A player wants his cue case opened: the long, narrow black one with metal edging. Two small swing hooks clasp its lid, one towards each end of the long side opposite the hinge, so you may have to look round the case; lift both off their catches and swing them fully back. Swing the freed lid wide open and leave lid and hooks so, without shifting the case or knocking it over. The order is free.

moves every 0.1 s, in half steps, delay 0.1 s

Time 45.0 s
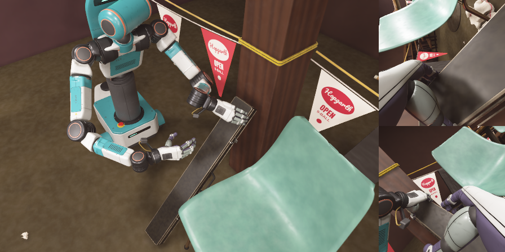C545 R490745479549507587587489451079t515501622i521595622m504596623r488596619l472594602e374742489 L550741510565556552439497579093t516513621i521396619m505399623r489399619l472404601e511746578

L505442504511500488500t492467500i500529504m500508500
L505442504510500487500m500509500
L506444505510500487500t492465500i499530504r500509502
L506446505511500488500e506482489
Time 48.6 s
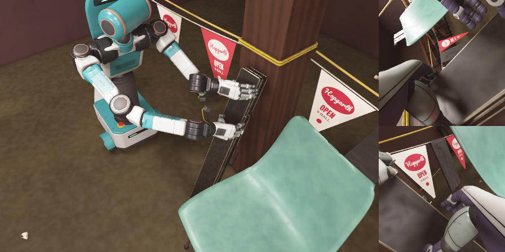C545 R544736495539537585587517453079t515501622i521595622m504596623r488596619l472594602e427712493 L557706514578521560439498580093t515512621i522395619m505398623r489398620l472404601e509741569

R512500527 L503500510498504499500
R509496524 L503500510498504499500
R505494516 L504500508500504497500
L502500507500502497500t495469501i500529505
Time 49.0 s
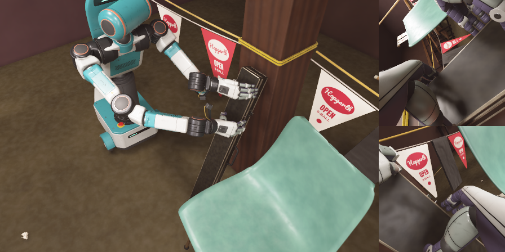C545 R546736500539537585587516453079t515501622i521595622m504596623r488596619l472594602e428713494 L557706514581521555444500583093t515512621i522395619m505398623r489398620l472404601e510743572

hold
L504498505t496470501i500530505m499509501
hold
Lt496471501i499529505
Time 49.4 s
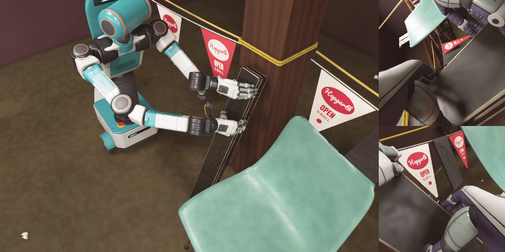C545 R546736500539537585587516453079t515501622i521595622m504596623r488596619l472594602e428713494 L557706515581521555444500583093t515513621i522395619m505398623r489398620l472404601e510743572

hold
Lt497470501r499512503
L502498504498498499500
L501498506497498498500
hold
Lt498469501i499530505r500512503
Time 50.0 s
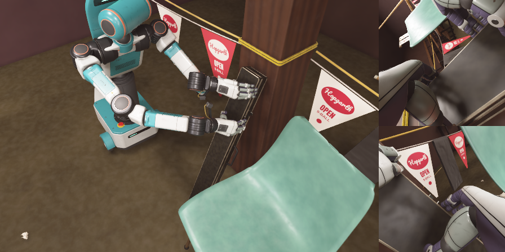C545 R546736500539537585587516453079t515501622i521595622m504596623r488596619l472594602e428713494 L557706515581521554444501583093t514513621i522396619m505398623r489398620l472404601e510743572

hold
hold
R496498505 L500496507t499469501r499511503
R496498509 L496496509
R494498511 L494496511
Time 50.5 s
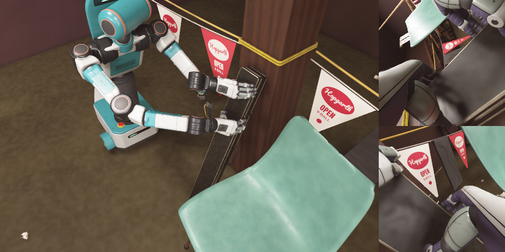C545 R546736501539537585587516453079t515501622i521595622m504596623r488596619l472594602e427713494 L557706515581521554444501583093t515513621i522396619m505399623r488398620l472404601e510744573

R493496512 L493498510497498498500t499477502i499522504m499507500r500508502
R493496510 Lt499492501i500507502m500502500r500503501
L498498503t500501500i500499500m500499500r500499500
Ll500499499
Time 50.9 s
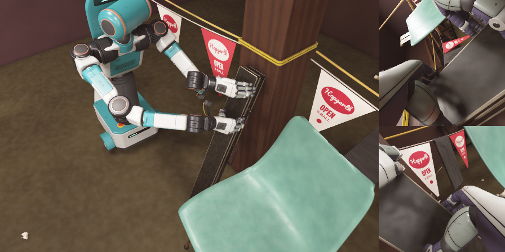C545 R545736503539537585587516453079t515501622i521595622m504596623r488596619l472594602e425713492 L556706517581521555444502583093t515513621i522395618m505397623r489396620l472404601e510744573

Lt500501499r499500500l500498499
Lt500501499i500501500m500500501r500498499l500498499
L499500502500500500500t500503498i500497498m500498500r500498498l500496498
Lt500505496i499493495m499491495r500494496l500491495
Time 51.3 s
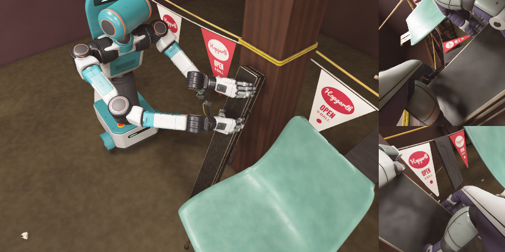C545 R545736503539537585587516453079t515501622i521595622m504596623r488596619l472594602e425713492 L556706517581521555444502583093t515516620i522393617m505396623r489393619l471402600e510744573

Lt497505496i499490493m499490494r499492495l500490494
L500498500t498501498i500497497r499494497l500492494
Lt501499500
hold
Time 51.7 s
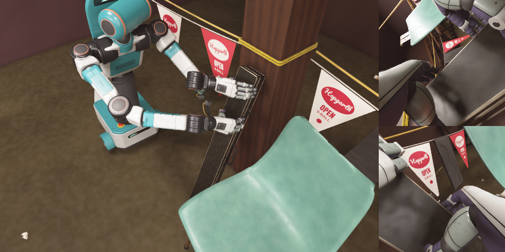C545 R545736503539537585587516453079t515501622i521595622m504596623r488596619l472594602e425713492 L556706517581521555444502583093t513519617i522386613m504386618r488386615l471391593e510744573

Li500501501
hold
hold
hold
hold
L499498502
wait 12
L498496499t500498501i500503502m500501501r500503502l500501501
Lt500495503i500507504m500505503r500506504l500505503
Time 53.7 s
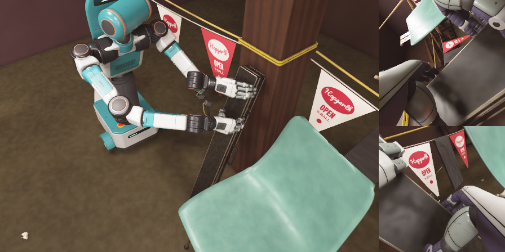C545 R545736503539537585587516453079t515501622i521595622m504596623r488596619l472594602e425713492 L556706517581521555444502583093t515519617i522387614m504386617r488386615l471391593e510744573

Lt500492505i500509505m500508505r500509504l500508505
Lt500490504m500510504l500509506
Lt500497500i500506502m500505502r500507501l500504503
Lt500504497i500501500m500504501
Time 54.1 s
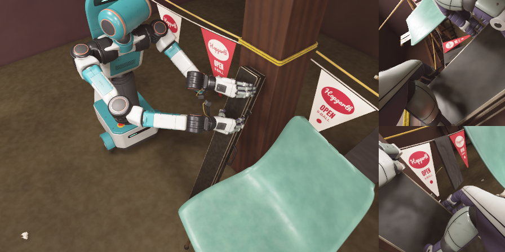C545 R545736503539537585587516453079t515501622i521595622m504596623r488596619l472594602e425713492 L555706517581521555444502583093t515513621i522394618m504395622r488395619l471400599e510744573

R500498500 Lt500496500i499506502m500501500r500502501l501502501
R504496498 L501496498t500475504i499513504m500506501r500503501
R508494496 L504496498t501460503i499522505m500510501r500507502
R509494494 L505494496500500497500t501456501i499526505m500512502r500508502l500501501
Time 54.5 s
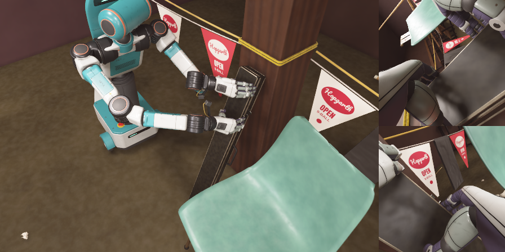C545 R546736502539537585587516453079t515501622i521595622m504596623r488596619l472594602e426713493 L556706516581521555444502583093t516512621i521395619m505397623r488397619l472401600e510744573

R511492496 L507492498501498496500i499527505m500513502r500509502
R508494496 L508490499
R505494496e508486503 L508490499499500494500
Re506484499 L507490500t499458499
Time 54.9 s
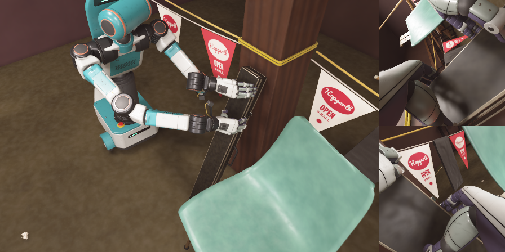C545 R548735501539537585587517453079t515501622i521595622m504596623r488596619l472594602e429711495 L556705515581519555444502582093t517511622i522395619m506397623r488397619l472402600e510743572

R502496501 L508490503
hold
Ri501499500 Lt498459499m498513501
hold
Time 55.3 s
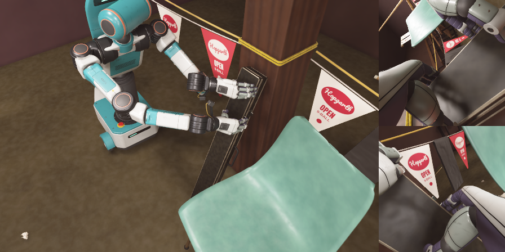C545 R548735501539537585587517453080t515501622i520595621m504596623r488596619l472594602e429710495 L557705514581518555443502582093t517511622i522395619m506397623r488397619l472402600e510743572

Ri502499500
Lt497460499r500510502
L506488505
L505486506
L505484506
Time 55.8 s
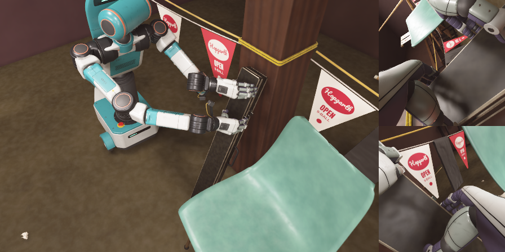C545 R548735501539537585587517453080t515500622i521596621m504596623r488596619l472594602e429710495 L557705514581518555443502582093t517511622i522395619m505397623r489397619l472402600e510743572

R499496502i501498501 L504484505t495461499i499527505
hold
Ri500498500 L504488505
hold
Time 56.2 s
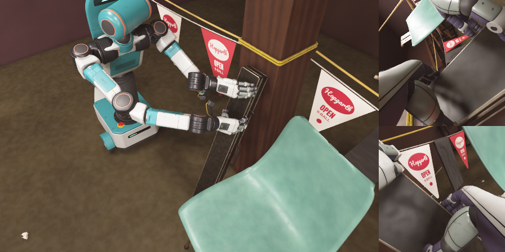C545 R548734501539537585587517453079t515500622i522594622m504596623r488596619l472594602e429710495 L557704514581518555444502583093t518511622i523395619m505397623r489397619l472402600e510742572

Ri499500500
Ri499501500 Lt494462499m499513501r499511503
L502488507
L502486507
